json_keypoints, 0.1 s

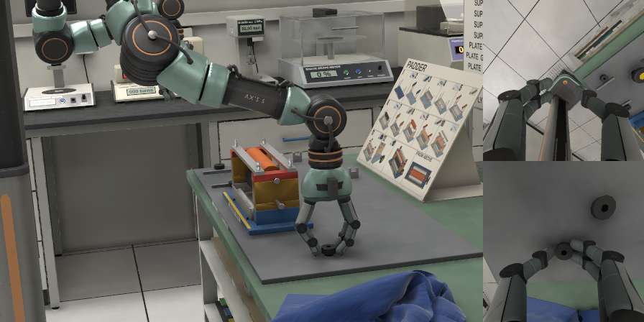R 406 -516 848, 0 0 -100, 99 -16 0, 23, tips 0 -22 145, 12 18 146, -12 18 147. L 380 333 1017, 0 0 -100, 59 -81 0, 32, tips 0 25 146, 12 -24 147, -12 -24 147. Base. Camera -188 -1747 1332, 33 92 -23, 94 -35 -5
{"right": {"points": [406.0, -515.2, 967.7, 384.9, -512.2, 847.7, 427.0, -518.9, 847.7], "thumb": [0.0, -21.7, 145.3], "index": [11.5, 18.1, 146.2], "middle": [-11.5, 18.1, 146.7]}, "left": {"points": [380.4, 332.8, 1137.4, 395.7, 311.7, 1017.3, 365.0, 354.1, 1017.4], "thumb": [0.0, 25.2, 145.9], "index": [11.5, -24.5, 146.8], "middle": [-11.5, -24.1, 146.6]}, "base": [0.0, 0.0, 0.000]}

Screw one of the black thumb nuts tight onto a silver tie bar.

{"right": {"points": [405.9, -514.7, 966.6, 386.9, -512.1, 846.6, 424.6, -518.0, 846.6], "thumb": [0.0, -16.7, 144.3], "index": [11.5, 17.1, 146.2], "middle": [-11.5, 14.1, 145.7]}, "left": {"points": [380.6, 332.5, 1137.4, 395.8, 311.5, 1017.4, 365.1, 353.9, 1017.5], "index": [11.5, -25.1, 146.8], "middle": [-11.5, -24.2, 146.6]}, "base": [0.0, 0.1, 0.000]}
